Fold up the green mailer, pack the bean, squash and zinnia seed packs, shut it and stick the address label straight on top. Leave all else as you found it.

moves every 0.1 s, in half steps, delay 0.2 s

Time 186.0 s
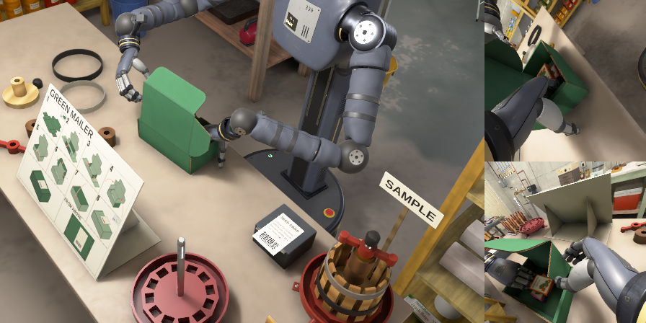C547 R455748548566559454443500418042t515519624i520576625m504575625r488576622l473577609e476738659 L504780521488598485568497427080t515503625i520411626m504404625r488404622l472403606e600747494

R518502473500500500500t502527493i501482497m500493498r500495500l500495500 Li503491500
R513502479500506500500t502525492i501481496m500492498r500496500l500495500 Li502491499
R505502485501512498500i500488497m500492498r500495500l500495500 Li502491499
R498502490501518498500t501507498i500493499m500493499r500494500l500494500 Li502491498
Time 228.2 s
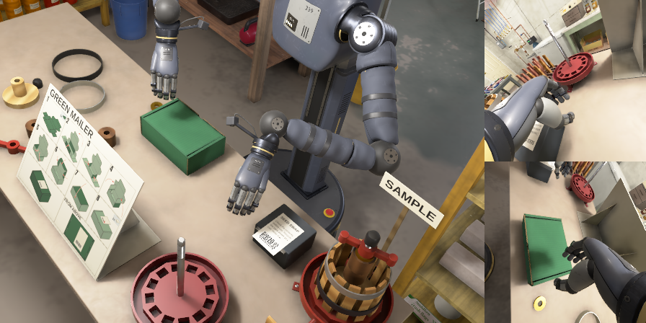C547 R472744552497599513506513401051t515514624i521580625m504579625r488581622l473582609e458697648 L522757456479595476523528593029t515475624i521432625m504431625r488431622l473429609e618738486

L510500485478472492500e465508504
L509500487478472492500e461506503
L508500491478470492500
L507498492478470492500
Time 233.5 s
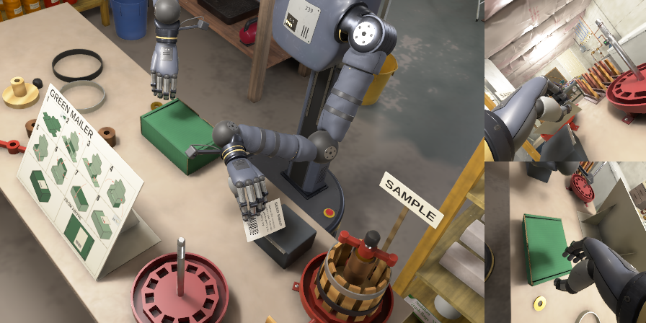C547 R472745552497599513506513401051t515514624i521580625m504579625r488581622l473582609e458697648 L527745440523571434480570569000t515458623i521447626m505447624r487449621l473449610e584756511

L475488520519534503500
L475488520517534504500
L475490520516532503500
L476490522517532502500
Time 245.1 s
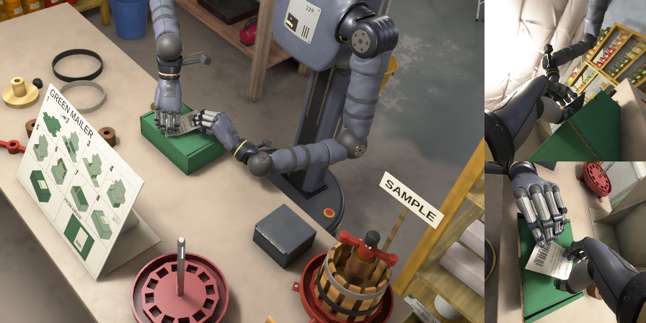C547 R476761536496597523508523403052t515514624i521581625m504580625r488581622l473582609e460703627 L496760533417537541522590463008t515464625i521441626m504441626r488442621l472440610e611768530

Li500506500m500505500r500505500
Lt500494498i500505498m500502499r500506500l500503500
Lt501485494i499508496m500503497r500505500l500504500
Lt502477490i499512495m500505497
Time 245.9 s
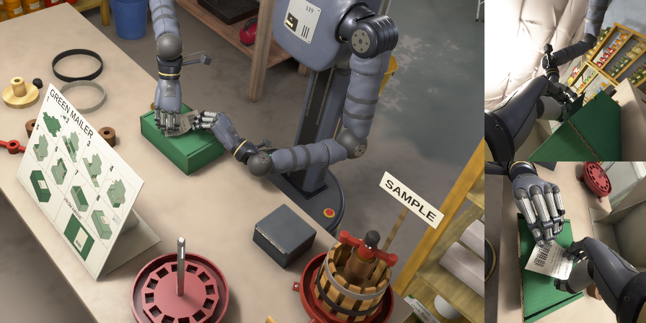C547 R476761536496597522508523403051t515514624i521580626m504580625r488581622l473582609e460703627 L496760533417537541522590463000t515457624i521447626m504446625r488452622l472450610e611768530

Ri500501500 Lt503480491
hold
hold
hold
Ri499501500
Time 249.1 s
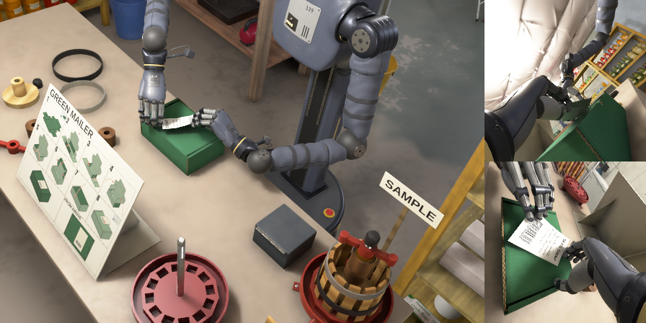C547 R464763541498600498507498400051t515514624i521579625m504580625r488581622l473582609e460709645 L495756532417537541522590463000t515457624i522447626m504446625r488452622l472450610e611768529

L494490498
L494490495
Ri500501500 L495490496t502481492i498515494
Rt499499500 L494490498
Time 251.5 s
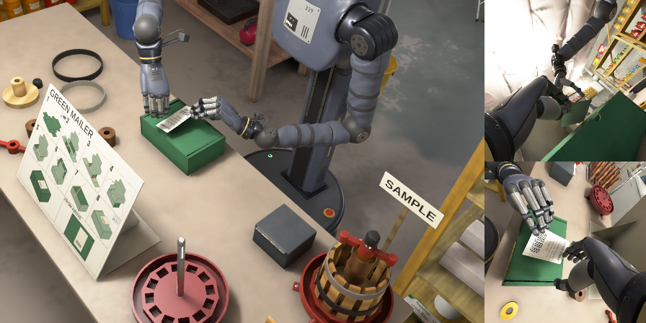C547 R465750539491598518536520409051t515514625i521580626m504581626r488581622l473582609e459698630 L492754539404528503527594478000t515457624i520447626m504447625r488452622l472450610e619771550

R518502492 L500510497
R516506493 L500510497
R512520495 L498510499e498502496
R510532498 L497508497e501502490
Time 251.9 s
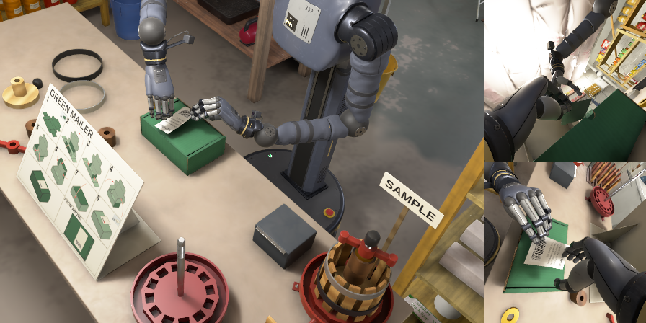C547 R469751537491598518536520409051t515514625i521580626m504581626r488581622l473582609e459698629 L492756539404528499527594480000t515457624i520447626m504447625r488452622l472450610e618771557

R504534498 L498506496e502500489
R501528498 L500506497e503500490
R500522500 Lt501481491e502500494
R502518501
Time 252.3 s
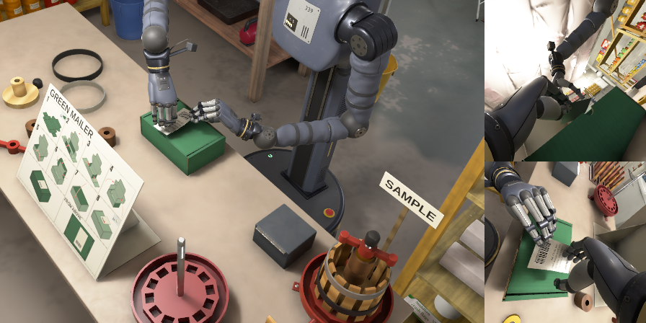C547 R470757537491598518536520409051t515514625i521580626m504581626r488581622l473582609e460701628 L491757539404528500527594480000t515457624i520447626m504447625r488452622l472450610e618771556

R499512502
R500510500
R500506500
L500500500
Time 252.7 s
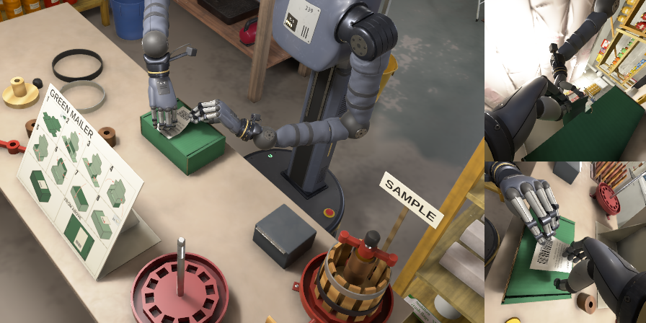C547 R470760537491598518536520409051t515514625i521580626m504581626r488581622l473582609e460703628 L491758539404528500527594479000t514457624i520448626m504447625r488452622l472450610e618771555

hold
hold
hold
hold
hold
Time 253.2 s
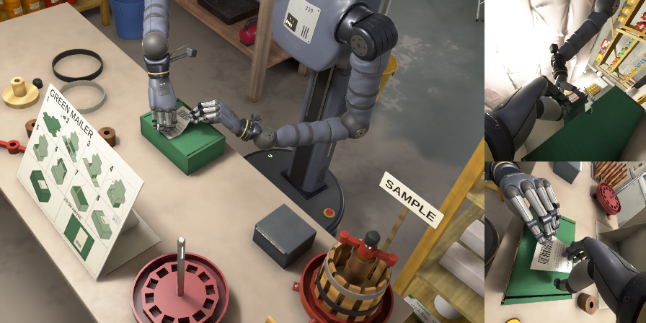C547 R470761537491598518536520409051t515514625i521580626m504581626r488581622l473582609e460703628 L491758539404528500527594479000t514457624i520448626m504447625r488452622l472450610e618771555

hold
R500496503502498501500 L502496507500498500500
R502496507502496501500 L505494512500496500500
R503498508500496500500 L505498515500494500500
R503500508500496500500 L504502514
R500502506 L501502508500498500500
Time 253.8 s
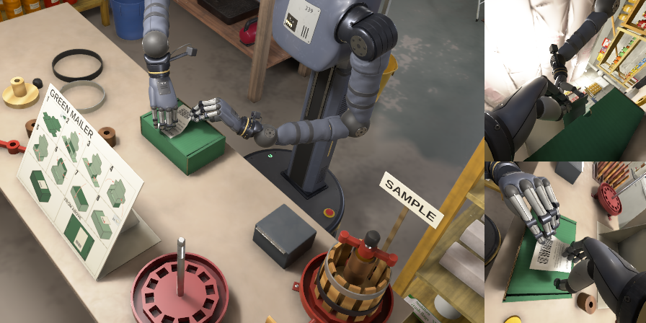C547 R471760538490598518537521410051t515514625i521580626m504581626r488581622l473582609e460703628 L492757540404528498528594480000t514457624i520448626m504447625r488452622l472450610e619771557

R499506502 L500504503
hold
hold
hold
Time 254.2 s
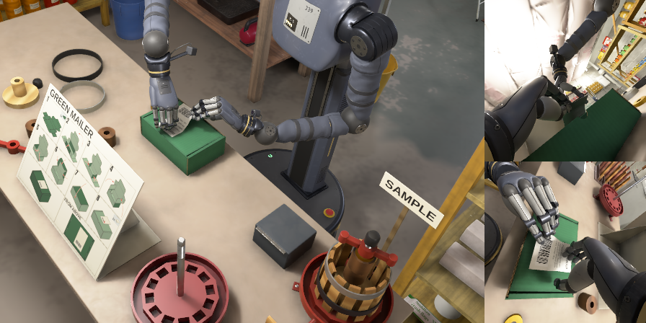C547 R471761539490598518539521410051t515514625i521580626m504581626r488581622l473582609e460703629 L492758542404528496528594481000t514457624i520448626m504447625r488452622l472450610e619770560

R500502497
R498506496
R498510499
R497512500
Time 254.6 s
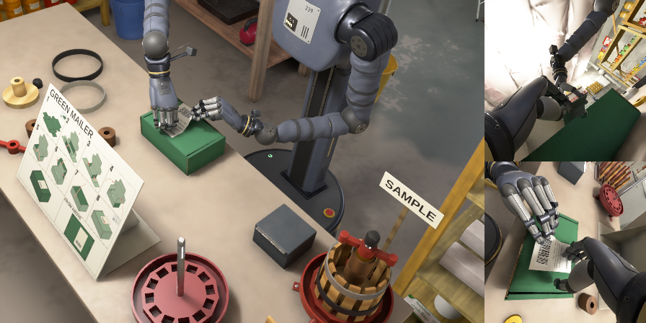C547 R471761538490598518539521410051t515514625i521580626m504581626r488581622l473582609e460703629 L492758542404528496528594481000t514458624i520448626m504447625r488452622l472450610e619770560

R497516500500500500500
R499518502
R497518503i499504500
hold
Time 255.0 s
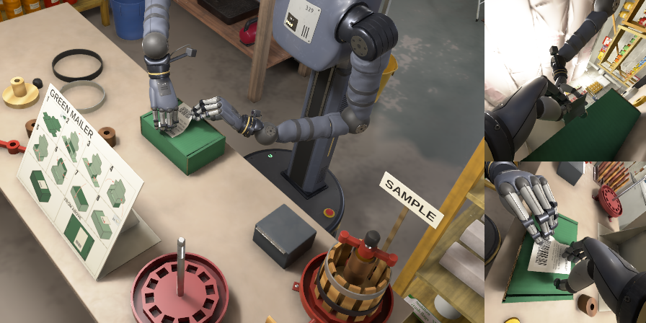C547 R471762537490598516539519410049t515514625i521577625m504578625r488581622l473582609e460704629 L492758542404528496528594481000t514458624i520448626m504447625r488452622l472450610e619770560

Ri499506500m501503500
Ri499506501
Ri499507501m501504501 Lt501485494i500511495m501505497
Lt500495498i500504498m500502499
Ri499508501 Lt500501500i500499500m500499500r500499500l500499500
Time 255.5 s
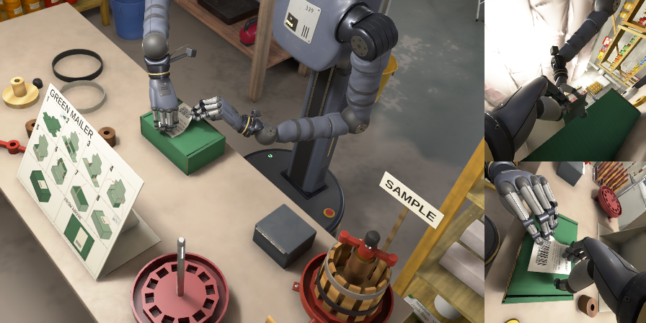C547 R471762537491598516539518410049t515514625i521577624m504579624r488581622l473582609e460705629 L492758542404528496528594481000t514458624i520448626m504447625r488452622l472450610e619770560

Ri499508501m500504501 Lt500502500i500498500m500498500r500497500l500497500
Ri499509501 Lt500503500i500496500m500496500r500496500l500496500
Ri499509501 Lt500504500i499495500m500495500r500495500l500495500
Ri499510501m499503502 Lt501509500i500491500m500492500r500492500l500485500
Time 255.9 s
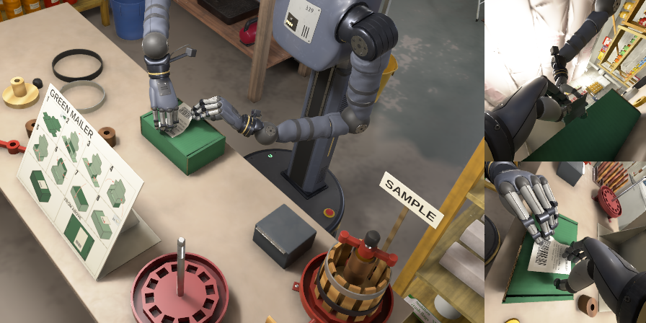C547 R471762538491598516539518410049t515514625i521577625m504579625r488581622l473582609e460705629 L492757542404528496528594481000t514460624i520447626m504446625r488451622l472449610e619770560

Lt501510500r500493499l500488500
Lt501509500i501496500r500492500l500492500
Ri500511500m500503501 Lt500506500r500494500
L500502497t499504500i501500500
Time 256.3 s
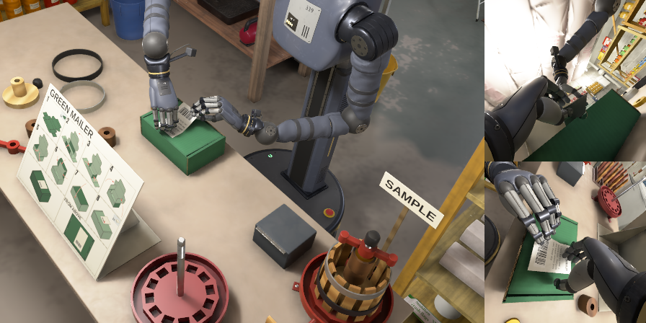C547 R471762538490598516539518410050t515514625i521578625m504580625r488581622l473582609e460705629 L492757542404528496528594480014t515468624i520439625m504439625r488443621l472436610e619770560

Ri500511500 L510502503
Ri500511500 L523500510t498501500
Ri500511500 L534496519t499497499e538492517
L541494522t501495499e545490518
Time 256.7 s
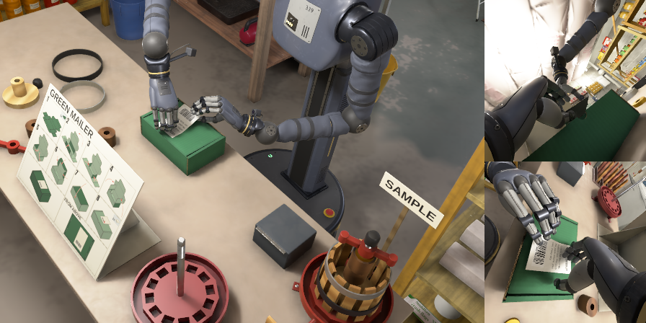C547 R471762538491598516539518410051t515514625i521579625m504581625r488581622l473582609e460705629 L493758543404528496528594481023t515475625i521438625m504437625r488437621l472435610e620770561

Rm499502501 L527496515t501495500e531492513
L505500504e509498505
Ri499508501 L497502497
Ri499507501m500501501
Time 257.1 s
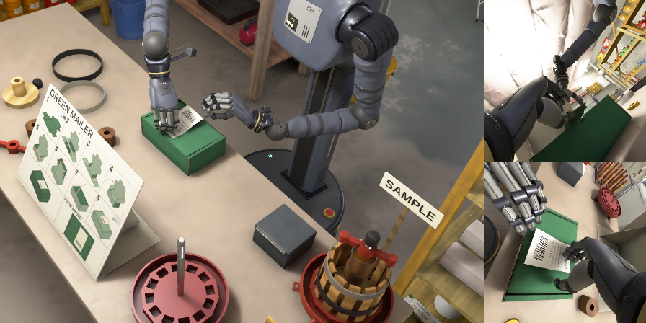C547 R471762538490598515539518410053t515514625i521582625m504581625r488581622l473582609e460705629 L500757547404528496528594481019t515471624i521438625m504437625r488437621l472435610e627768565

hold
hold
Ri499507500 L495504496
Rm500501500 L494504495
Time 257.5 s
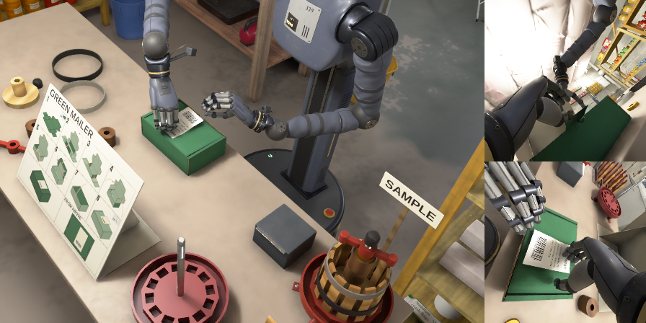C547 R471762538491598515539518410052t515514625i521581626m504581626r488581622l473582609e460705629 L500757547404528496528594481017t515469624i521438625m504437625r488437621l472435610e627768565

Ri499506500m500501500
Rm500499500
hold
hold
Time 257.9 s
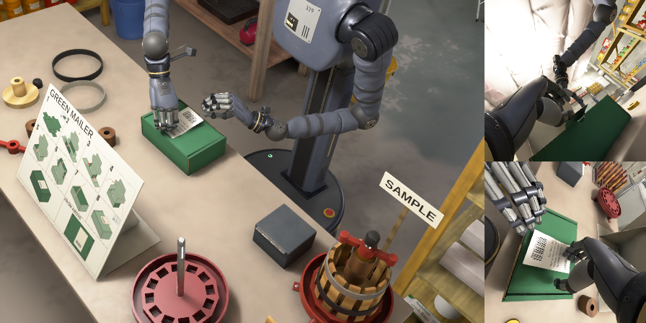C547 R471762538491598515539518410052t515514625i521581626m504581626r488581622l473582609e460705629 L500757546404528496528594481017t515469624i521438625m504437625r488437621l472435610e627769564

R495520503i499506500 L493498478500500487500
Ri499505500 L488492458501500474500
L488494450501500472500
L489496451502500476500
Ri499504500 L489496454502500476500e484416267
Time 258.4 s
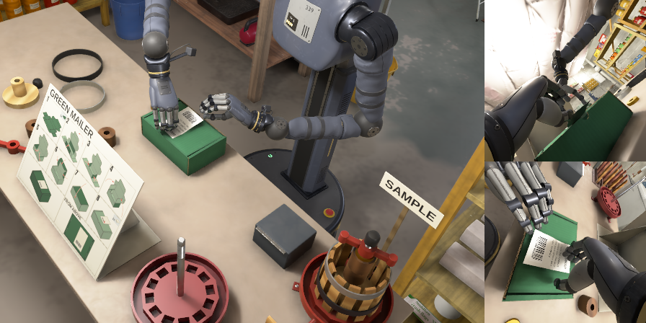C547 R471762538491598515539518410052t515514625i521582625m504580626r488581622l473582609e460705629 L499756542407536496536591481017t515469624i521438625m504437625r488437621l472435610e629769551

L489500448502500470500e465386283
Rm500501499 L488510437502498464500
L488508437500500463500
Ri499504501m500502500 L489508443500500466500e459392404
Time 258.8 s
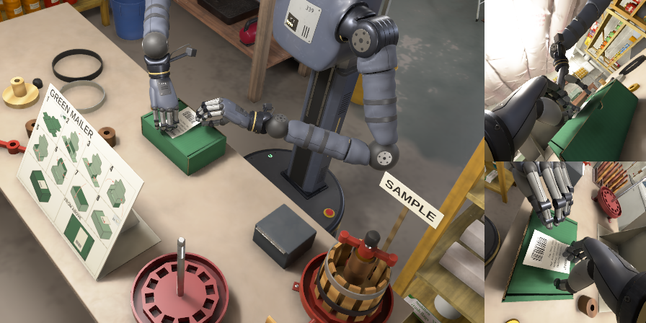C547 R471762538491598515539518410051t515514625i521581625m504579625r488581622l473582609e460705629 L497756533416554497553583482017t515469624i521438625m504437625r488437621l472435610e626753503

Rm500501501 L491514455501500474500e468418439
R493518505505498504500m500500501 L494524471502500483500e479450466
R493516505505496504500i499503501 L496532486e486482488
R492514503506494502500 L497530495e494502500
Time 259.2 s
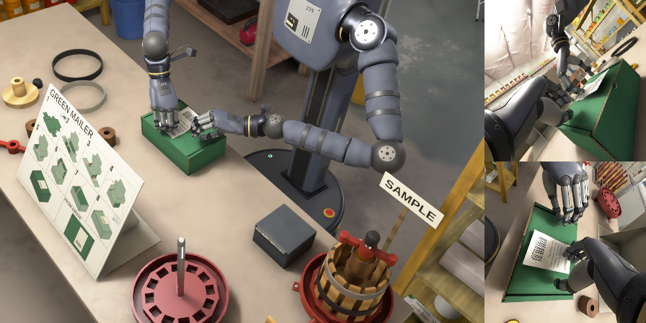C547 R471762537491598515539518410052t515514625i521581625m504581625r488581622l473582609e460705629 L496759521431572497571568482017t515469624i521438625m504437625r488437621l472435610e618731482

R492514501504492501500 L496524499
R492516501504492501500 Lt500510503
Ri500502500 Lt500513504
Lt500516505
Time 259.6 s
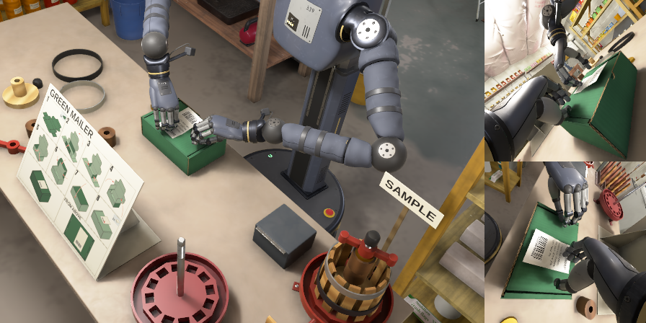C547 R471762537489598515543518412052t515514625i520581626m504580626r488581622l473582609e460705629 L497763519433574497573566483007t515460621i521438625m504437625r488437621l472435610e617728480

Ri500501500 Lt500518505
Lt501520505
Ri500499500 Lt501522505
Lt501523505
L495512512t501525504
Ri500498500 L503500542t501526504
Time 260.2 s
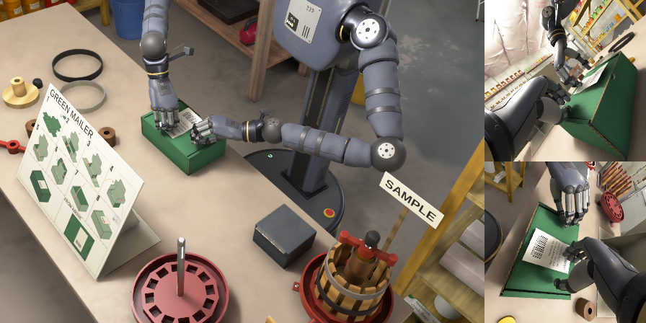C547 R471762537489598515545518413052t515514625i521582625m504580626r488581622l473582609e460705628 L497763519433574497573566483008t515460622i521438625m504437625r488437621l472435610e617728480

L507494572t503527504
Rm500501500 L502502584t505524503
L496510575t507519502
Ri499498501 L491514550t509516502
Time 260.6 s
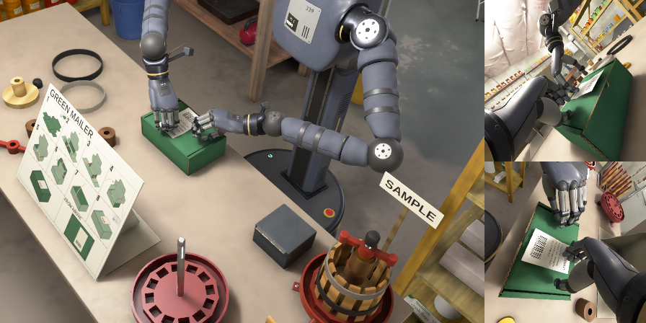C547 R471762537489598515545518413051t515514625i521581625m504579625r488581622l473582609e460705628 L497761526433574497573566483018t511471624i521438625m504437625r488437621l472435610e614729480

L488514526t511514502
L488514516t512512502
L490516512t513511502
Lt513510501
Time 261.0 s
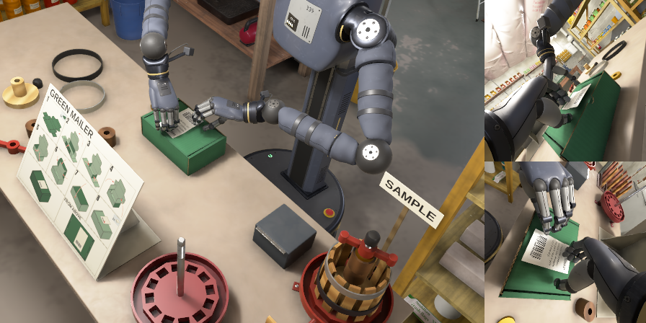C547 R471762537489598515545518413051t515514625i521579626m504580625r488581622l473582609e460705628 L497760536433574496573566482022t509475625i521438625m504437625r488437621l472435610e608732482

Ri500502500 Lt514509501
L492514506t514509501
Ri500503500 Lt512509501
L495508506
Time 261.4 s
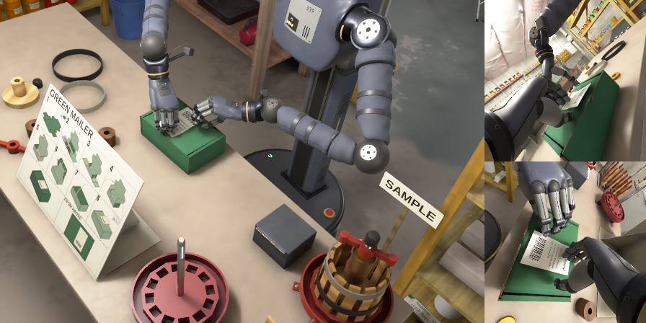C547 R471762537489598515545519413050t515514625i521578626m504580625r488581622l473582609e460705628 L496760537433574496573566482020t514472625i521438625m504437625r488437621l472435610e607733482

L495502506t508509502
Ri499504500 L493498508
L491498511t503508502
L490500512t502506501
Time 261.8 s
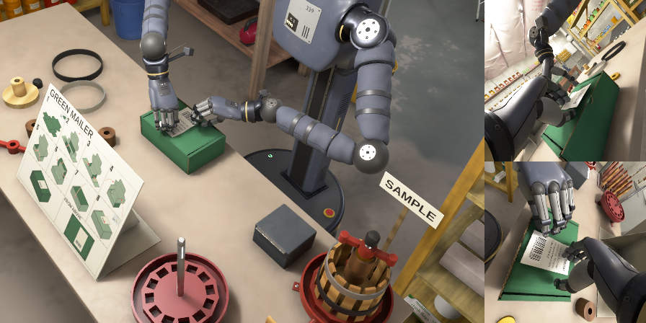C547 R471762537489598515545519413050t515514625i521578625m504580625r488581622l473582609e460705628 L496760537433574497574565483020t521472625i521438625m504437625r488437621l472435610e607733482

Ri499504500 L487502512500500500500t501504500
L488504511t500502500
Ri500504501 L491504508t499500500
Ri500504501 Lt498499500
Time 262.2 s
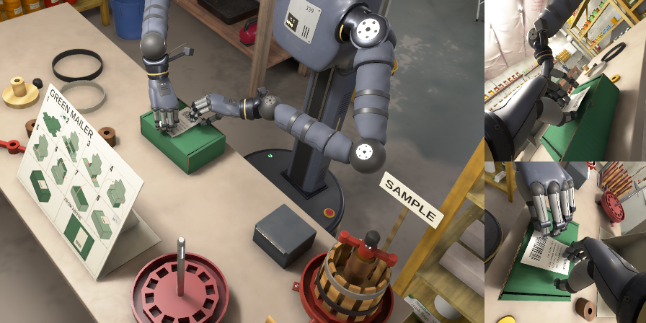C547 R470762537489598515545519413051t515514625i521579625m504580625r488581622l473582609e460705628 L494759539433574497574565483023t521476626i521438625m504437625r488437621l472435610e605733482

Lt497498499
Lt496497499
Lt496497499
Ri500505500 Lt497496499
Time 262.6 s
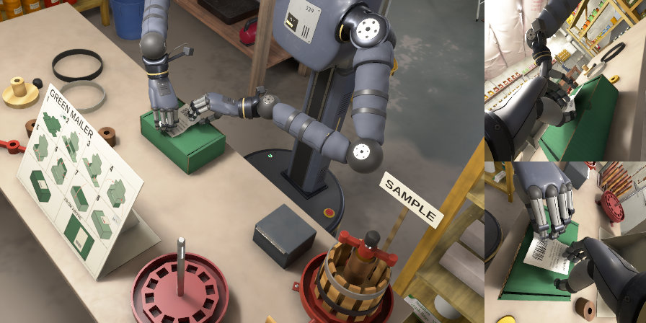C547 R470762537489598515545519413051t515514625i521579625m504580625r488581622l473582609e460705628 L494760540433575497574565483022t519474626i521438625m504437625r488437621l472435610e604733483

hold
hold
Ri500505501 Lt500499500
Rm500499501
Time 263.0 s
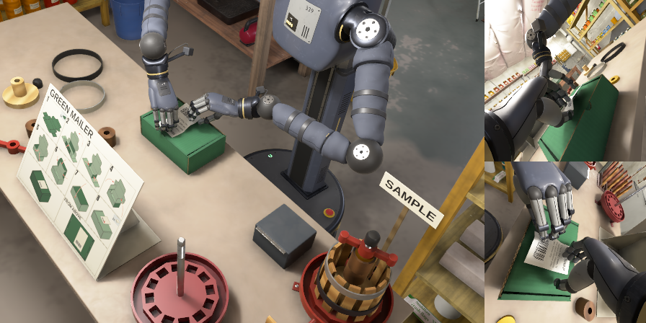C547 R470762537489598515545519413051t515514625i521580625m504580625r488581622l473582609e460705628 L493760540433574497573566483018t515470624i521438625m504437625r488437621l472435610e604734483

L500500494
L509494474
L518490452
Rm499500500 L518500442
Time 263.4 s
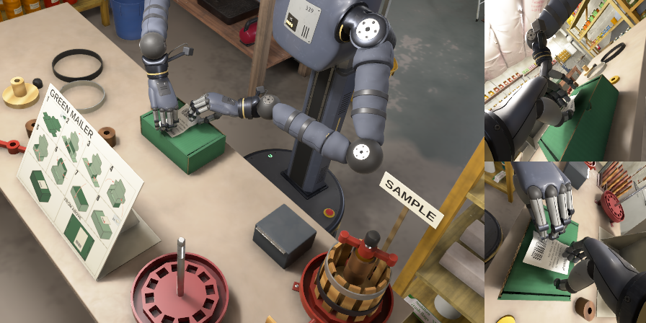C547 R470762537489598515545518413051t515514625i521580626m504580626r488581622l473582609e460705628 L494760540433574497573566483017t515469624i521438625m504437625r488437621l472435610e604734483

L514514446
R497516503 L507526467
L502530489
Ri500506500 L500522497e509516511
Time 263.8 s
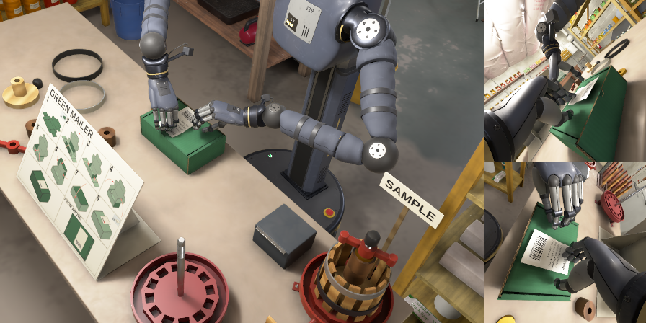C547 R470762537489598515545519413050t515514625i521579626m504579626r488581622l473582609e460705628 L498760529433574497573566482017t515469624i521438625m504437625r488437621l472435610e613728480

Rm501501499 Le505512507
Lt501508502
Lt501510503
R499514504 Lt501511503
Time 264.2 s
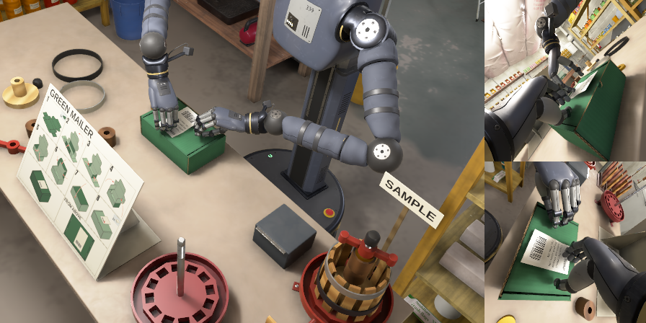C547 R470762537489598515545518413051t515514625i521580625m503580625r488581622l473582609e460705628 L498762527433574497573566482010t514462622i521438625m504437625r488437621l472435610e615730481

R505512512m500500501 L496514499t501513503
R515508523 L496518499t501514503
R522508530 Lt501515504
R526510531 Lt501517504
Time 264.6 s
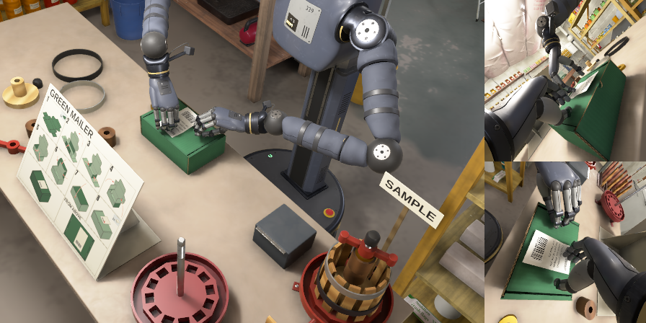C547 R471762539489598515545519412052t515514625i520582625m504580625r488581622l473582609e460705629 L498762527433574497573566482010t515462622i521438625m504437625r488437621l472435610e615730481

R526510531i502500501e496494526 Lt502519504
R528510532i502499501 Lt502521504
R528510532i502498500 Lt502522504
R528510532i501497500 Lt502523504
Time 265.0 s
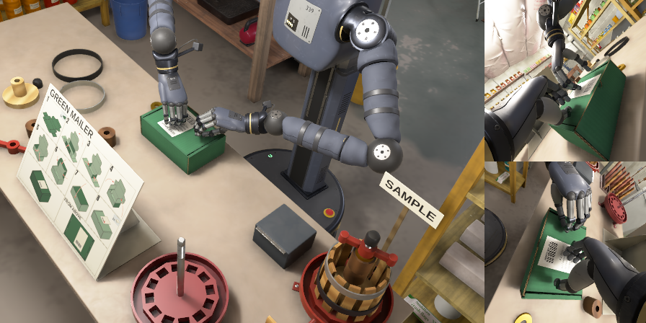C547 R477762545488598515545519413054t515514625i521585626m504580626r488581622l473582609e459704635 L498762527433574497573566482010t515462622i521438625m504437625r488437621l472435610e615730481

R526510531 Lt502524504
R525508526i501498500 Lt502525504
R515508516 Lt502526504
Ri501499500 Lt502527504
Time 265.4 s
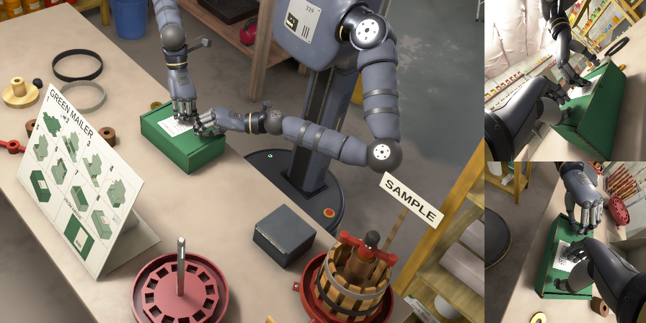C547 R483762551488598516545519413052t515514625i521581626m504580626r488581622l473582609e459704640 L498762527432574497573566482011t515463623i521438625m504437625r488437621l472435610e615730481

L496520499t503528504
Lt503529504
R495506503i499500500 Lt503529503
R485508514 Lt503530503
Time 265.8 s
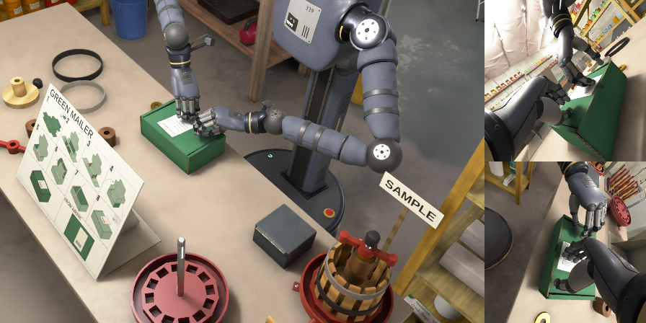C547 R485762553488598516545519413051t515514625i522580626m504580626r488581622l473582609e459704641 L498762527432573497573566482012t515465623i521438625m504437625r488437621l472435610e615730481

R475508520
R466508513 Lt503531502
R459508499
R454508479 Lt503531502
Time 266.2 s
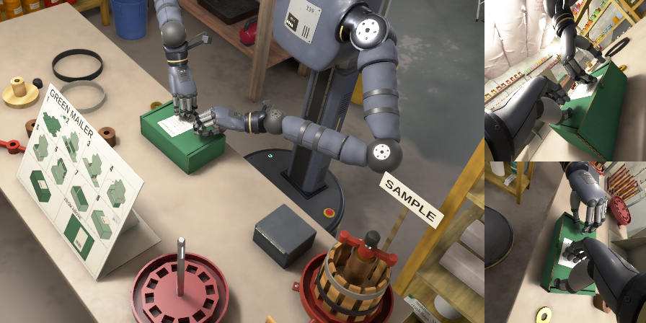C547 R482762555489598516545519413051t515514625i521581625m504580626r488581622l473582609e459704644 L498762527432573497573566482013t515465624i521438625m504437625r488437621l472435610e615730481

R453506465 Lt503531502
R453506460m500501500e500498463 Lt503531502
R454506458e500494463
R463506457500500500500 Lt503532502
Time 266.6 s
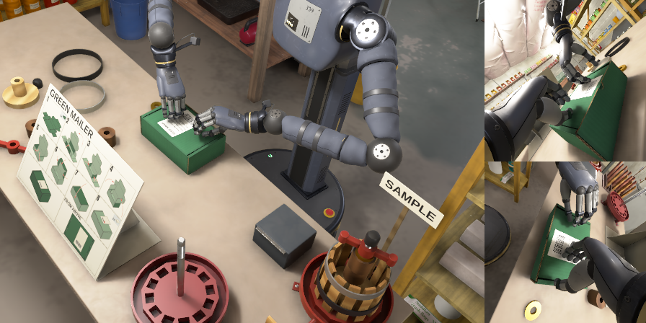C547 R473762551489598516545519413050t515514625i521578625m504579625r488581622l473582609e459704642 L498762528432573497573566482014t515466623i521438625m504437625r488437621l472435610e615730481

R477508456498500499500i499503500m499502500
R500510460494500498500
R520510464491500495500i500504500m499504501 Lt504532502
R535510472492500493500i500506500
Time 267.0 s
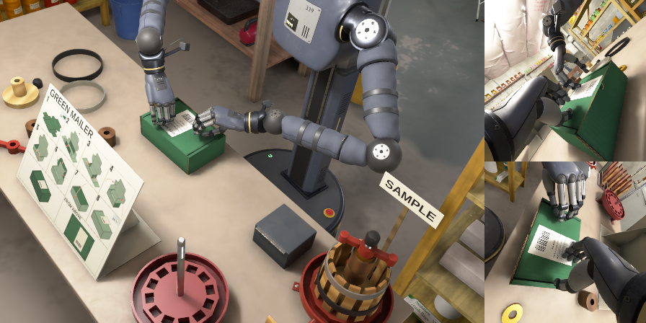C547 R468762542490598514545517413048t515514625i521577625m504578624r488581622l473582609e460704634 L498761528432573497573566482014t515467623i521438625m504437625r488437621l472435610e615730481

R538510483492500493500m500504501 Lt504532503
R540510508i500505500
R539510531m500504501
R540510542
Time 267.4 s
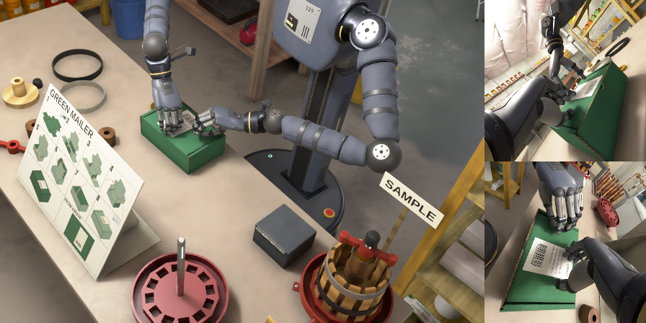C547 R475763537494600508546510412051t515514625i520581625m503579625r488581622l473582609e460707632 L498761527432573497572566482015t515467623i521438625m504437625r488437621l472435610e615730481

R539510544i501500501m501502501e497496537
R540510542i501499501e498494533
R536510538i501498501
R522510524i501497501m501500501
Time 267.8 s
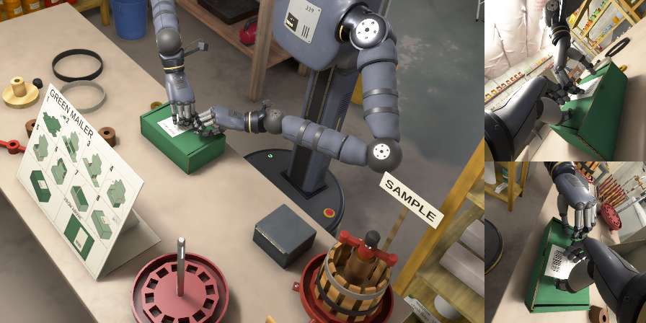C547 R484763546494600507546509411054t515514625i521584625m504582625r488581622l473582609e460707639 L498761528432573497572566482015t515467624i521438625m504437625r488437621l472435610e615730481

Ri500497500m501499501 Lt504532501
hold
Ri500497499m500498500
R497502503t500494500i500505500m500504500r500505500l500506500 L500520500t503532502
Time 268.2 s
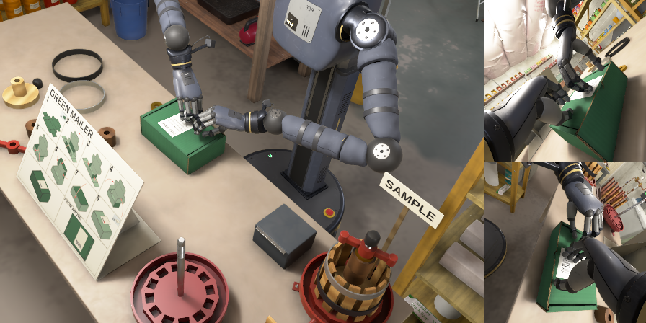C547 R487763550494600507546509411053t515514625i521581626m504582626r488581622l473582609e460706643 L498761527432573497573566482015t516467623i521438625m504437625r488437621l472435610e615730481

R493478508t500486500i500514500m500514500r500514500l500510499 L501502498
R490448512t500478499i500522500m500519500r500521500l500514496 L504480495t503540500i500492500m500492500r500492500l500492500
R483432520t500480498i500520498m500522499r500521500l500515493 L511466493t502546496i500484500m500484500r500486500l500487500
R473432532t500487498m500513499l500512494 L519456493t502546491i500477500m500477500r500479501l500477499
